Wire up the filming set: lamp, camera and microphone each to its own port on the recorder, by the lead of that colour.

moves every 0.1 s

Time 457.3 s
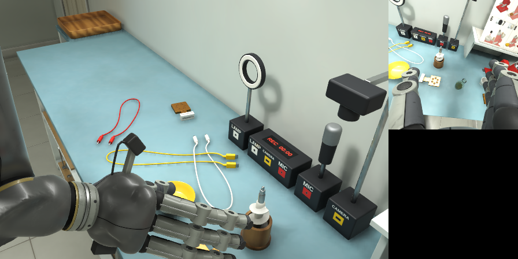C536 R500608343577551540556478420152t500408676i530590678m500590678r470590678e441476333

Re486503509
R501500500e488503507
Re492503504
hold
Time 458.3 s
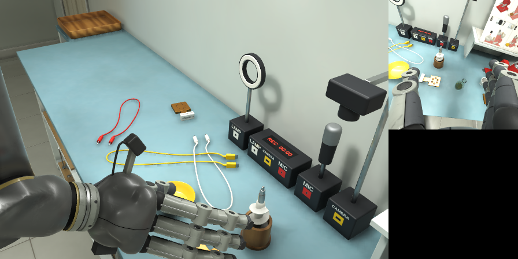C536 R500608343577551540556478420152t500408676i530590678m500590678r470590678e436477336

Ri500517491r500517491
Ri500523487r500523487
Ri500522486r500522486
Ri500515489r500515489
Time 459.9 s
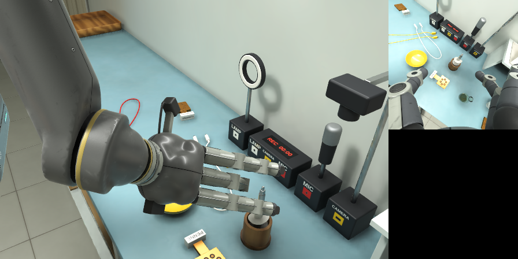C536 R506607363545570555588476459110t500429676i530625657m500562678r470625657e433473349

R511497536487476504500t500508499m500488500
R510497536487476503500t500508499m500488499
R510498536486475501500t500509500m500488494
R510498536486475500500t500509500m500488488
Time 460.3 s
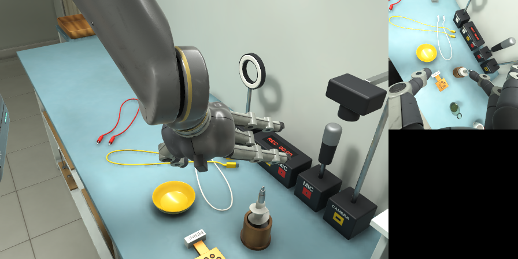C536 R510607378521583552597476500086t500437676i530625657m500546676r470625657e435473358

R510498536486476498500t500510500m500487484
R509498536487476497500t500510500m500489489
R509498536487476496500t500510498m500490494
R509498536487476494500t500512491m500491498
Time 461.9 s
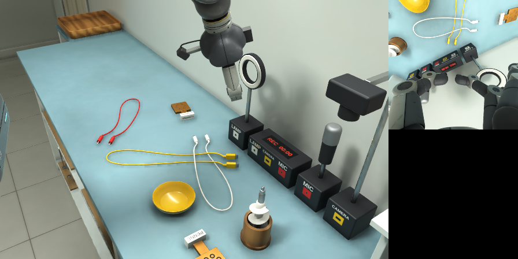C536 R526604441527593523488480597013t500477656i530622659m500513657r470622659e439478387

R505500519501488493500
R503500512501492496500
R502499504
Rm500501500
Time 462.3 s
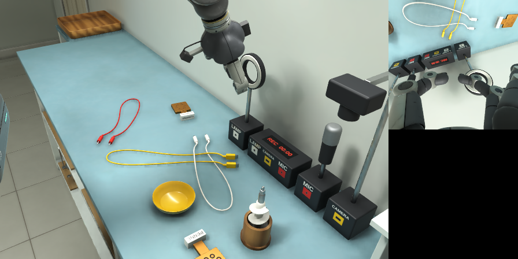C536 R528604447531591527474481595020t500477658i530625657m500521660r470625657e441479387

hold
R500500500
hold
R500503500e497503502
R500508499500500499500e497508502
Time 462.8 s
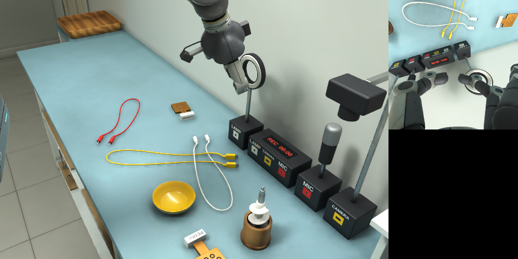C536 R528604447531591527474481595021t500477658i530625657m500521660r470625657e440480388

R499512500e499512500
R499516500e500516500
R500521500e501520501
R500525500e502522501
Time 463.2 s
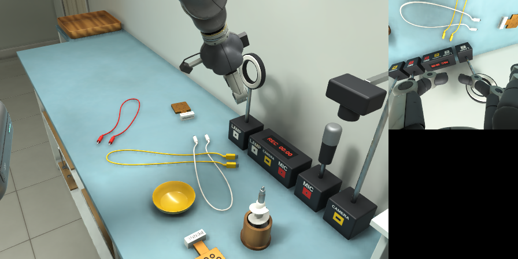C536 R527612447532591527474481595021t500477658i530625657m500521660r470625657e440487388

R500524501e502522501
R500522500e501521500
R500520500e500521500
R500520500e500521500
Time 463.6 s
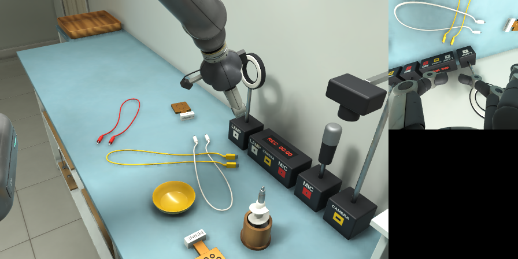C536 R528622447532591527474481595021t500477658i530625657m500521660r470625657e441496388

R500521500e500521500
R500520500e500520500
R500520500e500520500
R500519500e500520500
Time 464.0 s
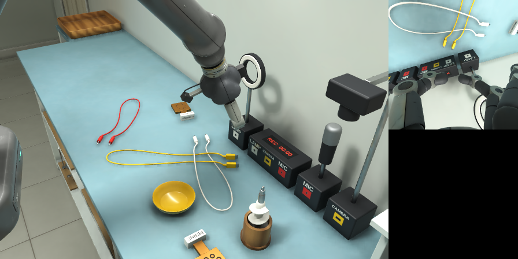C536 R528631447532591527474481595021t500477658i530625657m500521660r470625657e441505388

R500520500e500520500
R500519500e500520500
R500520499e500520500
R500519499e499520500
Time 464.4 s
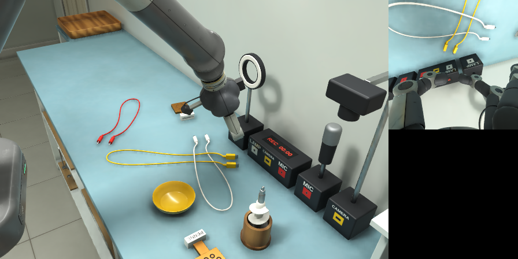C536 R528640447532591527474481595021t500477658i530625657m500521660r470625657e441514388

R499520500e499520500
R499519500e500520500
R500519500e500520500
R500520500e500521500
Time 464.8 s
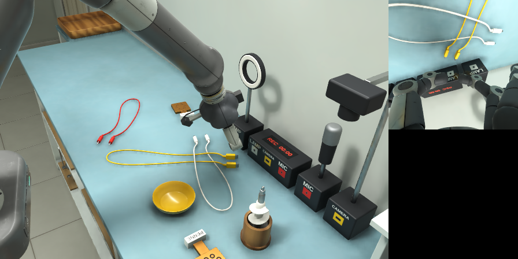C536 R527649447532591527474481595021t500477658i530625657m500521660r470625657e441523388

R500521500e500521500
R500520500e500521500
R500520500e500521500
R500518500e499520499
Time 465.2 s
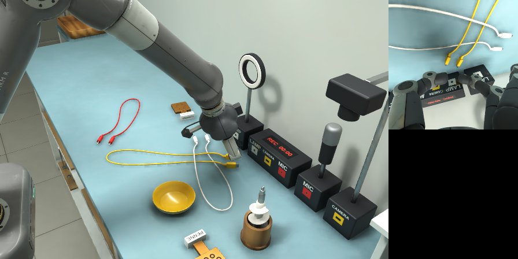C536 R527658447532591527474481595021t500477658i530625657m500521660r470625657e441532388

R500515500e498518499
R500509500e498513499
R500504500e499506500
hold
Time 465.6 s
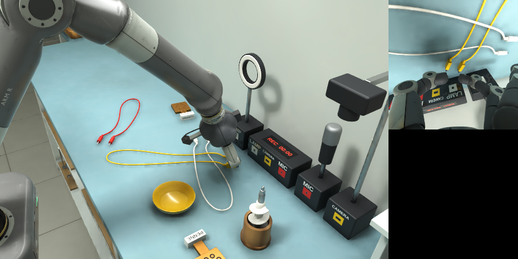C536 R527662447532591527474481595021t500477658i530624657m500521660r470625657e440538387

hold
hold
hold
R500508499
R501517499
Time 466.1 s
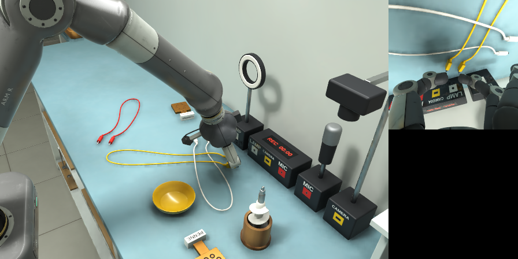C536 R527663447532591527474481595021t500477658i530625657m500521660r470625657e440538388

R501522499500499501500
R500522499
R501517499
R500511500
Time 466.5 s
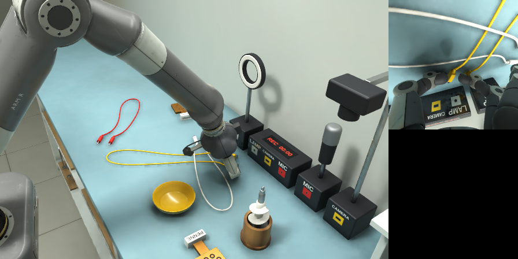C536 R528672447531591527473481594020t500477658i530624657m500521660r470625657e446542389

hold
R499504500
Rt500503501m500496500
Rt500504501m500495500
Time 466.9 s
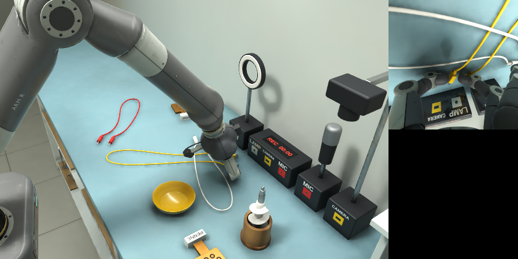C536 R528673446531591527473481594016t500479657i530624657m500519660r470624657e446542389

Rm500495500
Rt500503501m500495500
Rm500495500
Rt500503501m500495500
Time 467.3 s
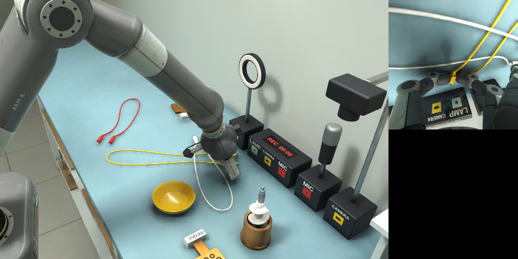C536 R528673446531591527473481594008t500483657i530624657m500514660r470624657e446542389

Rt500499500i500499501m500498498r500499501
Rt500501498i500494505m500495496r500494505
R500503501t500503498i500493506m500492495r500493506
R501502499500497500500i500492506r500492506
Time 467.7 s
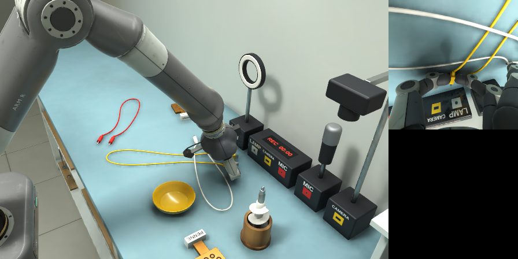C536 R528673446531591527473481594006t500483656i530619662m500512658r470619662e446542389

R504501496499494499500t500505499i500492506m500493497r500492506
R508500492498491499500i500492506r500492506
R511499489497488499500i500492505m500493497r500492505
R512500488497487499500t500505498i500492505m500492497r500492505
